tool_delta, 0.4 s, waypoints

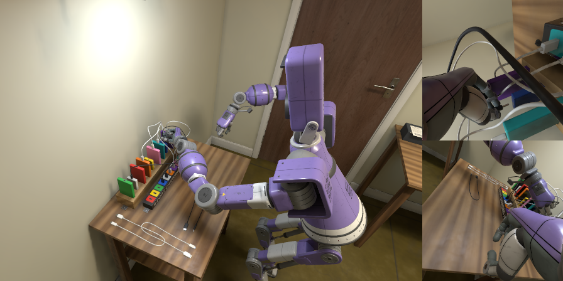R 145 929 1094, -2 100 -3, -68 -4 -74, 10, tips 17 30 106, 17 65 108, 7 44 74, -10 40 66. L -168 890 1009, -87 35 35, -38 -2 -93, 3, tips 15 -37 124, 23 -55 125, 7 -55 126, -10 -43 56. Base. Camera 1049, 5 66 75, 100 -8 0

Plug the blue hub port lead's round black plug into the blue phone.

R500500500500500500499t500500500i500500500m500500500r500500500 L506501503499500502497t502479492i499508497m498511494r500500500
